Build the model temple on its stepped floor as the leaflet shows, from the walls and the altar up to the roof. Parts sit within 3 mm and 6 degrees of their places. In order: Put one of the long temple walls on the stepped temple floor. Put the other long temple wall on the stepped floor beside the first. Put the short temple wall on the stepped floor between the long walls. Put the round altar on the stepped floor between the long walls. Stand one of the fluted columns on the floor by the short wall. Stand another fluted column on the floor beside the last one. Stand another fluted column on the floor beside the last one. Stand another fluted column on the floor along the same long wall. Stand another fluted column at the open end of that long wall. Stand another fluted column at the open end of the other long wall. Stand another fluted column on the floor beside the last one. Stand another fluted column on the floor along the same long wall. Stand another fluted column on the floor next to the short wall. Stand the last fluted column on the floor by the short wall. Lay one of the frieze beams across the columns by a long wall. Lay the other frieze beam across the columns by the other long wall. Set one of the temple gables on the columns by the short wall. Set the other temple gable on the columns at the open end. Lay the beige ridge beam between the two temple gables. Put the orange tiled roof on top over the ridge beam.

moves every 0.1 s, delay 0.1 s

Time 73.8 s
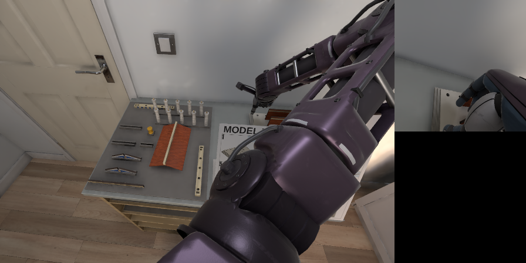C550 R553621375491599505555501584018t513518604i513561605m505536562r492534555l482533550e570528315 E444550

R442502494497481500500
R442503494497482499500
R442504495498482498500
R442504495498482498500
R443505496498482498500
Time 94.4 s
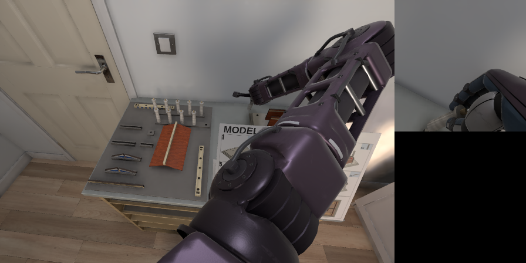C550 R562627397509596527537472588010t513527605i520548605m505550605r492534553l482534548e569542322 E444550

R554498504500512498500
R554499503499513499500
R554500501497513500500
R553502498494513502500
R550503496491513503500
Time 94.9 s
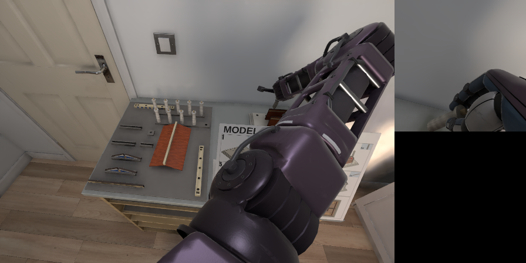C550 R590626399516596524555472578010t513527605i520548605m505550605r492534553l482534548e569543322 E444550

R538502496492511503500
R526502496493508503500
R519503496494506503500
R517505495494506504500
R514509494494506504500
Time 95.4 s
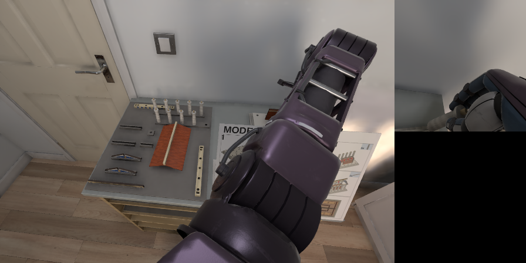C550 R610628397513599508569485570010t513527605i520548605m505550605r492534553l482534548e563547328 E444550

R507510496495504504500
R501506498
hold
hold
hold
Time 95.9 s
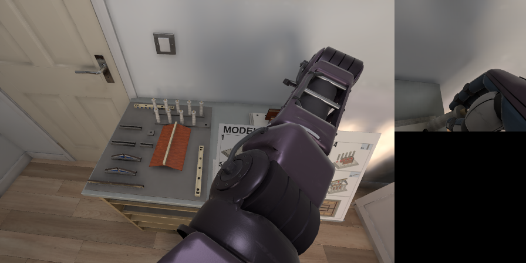C550 R614632395508600501574494567010t513527605i520548605m505550605r492534553l482534548e564555328 E444550

hold
hold
R497499498
R496498497
hold
R497498498
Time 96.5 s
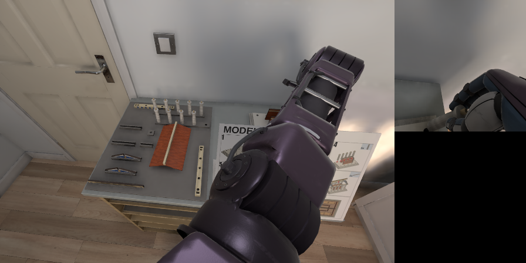C550 R614632395508600501574493567010t513527605i520548605m505550605r492534553l482534548e564554328 E444550

hold
hold
R496501497
R495503496499501500500
R495502497
R496501498499500500500
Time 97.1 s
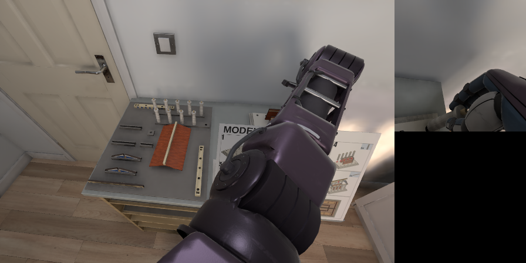C550 R613633394508600500575494566010t513527605i520548605m505550605r492534553l482534548e564554329 E444550

R497501499
R498501499
R498501498
R498502498
hold
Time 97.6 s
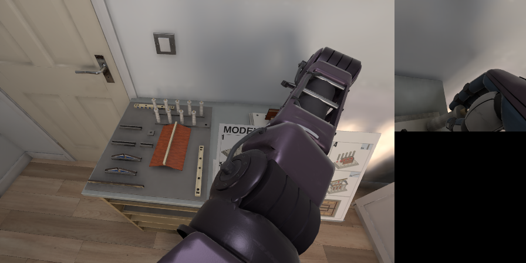C550 R613634394508600500574495567010t513527605i520548605m505550605r492534553l482534548e564555329 E444550

hold
hold
R497500499
R497501499i500499500m500499500
R497502498t500501500
Rt500499500i500501500m500501500
